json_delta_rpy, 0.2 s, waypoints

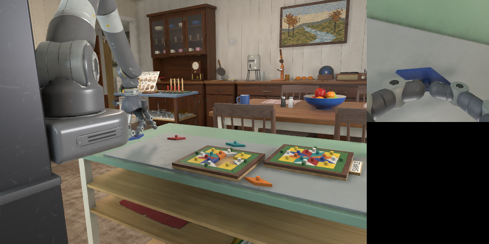R 511 323 74, 6 2 -100, 97 25 6, 4, tips 0 -16 158, 30 118 162, 0 12 160, -30 112 168. Base. Camera -268 -619 357, 75 64 -19, 64 -77 -4

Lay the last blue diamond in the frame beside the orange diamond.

{"arm": {"position": {"x": 3.7, "y": -19.8, "z": -0.2}, "rotation": {"roll": -0.3, "pitch": 0.4, "yaw": -0.5}, "grip": 0.00, "thumb": {"thumb_x": 0.0, "thumb_y": 4.8, "thumb_z": -3.2}, "index": {"index_x": 0.0, "index_y": 3.5, "index_z": -2.6}, "middle": {"middle_x": 0.0, "middle_y": -8.0, "middle_z": -4.2}, "ring": {"ring_x": 0.0, "ring_y": 6.0, "ring_z": -5.0}}, "base": {"forward": 0.2, "left": 0.0, "turn_left": 0.0}}
